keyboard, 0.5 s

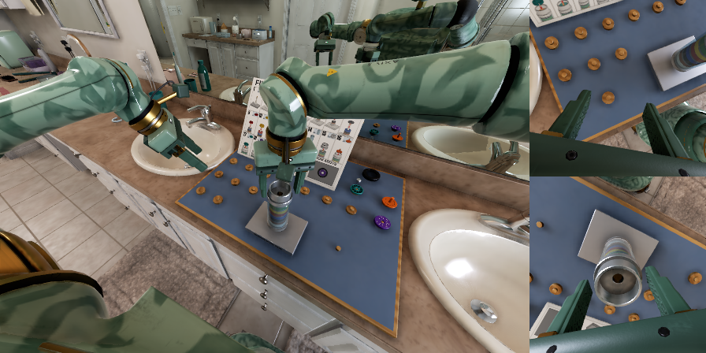R 36 309 266, -1 100 0, -99 -1 -14, 66. L -167 287 353, 43 88 19, 41 -1 -91, 64. Base. Camera 494, 0 71 71, 100 0 0

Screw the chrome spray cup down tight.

R> w1 e60 x27
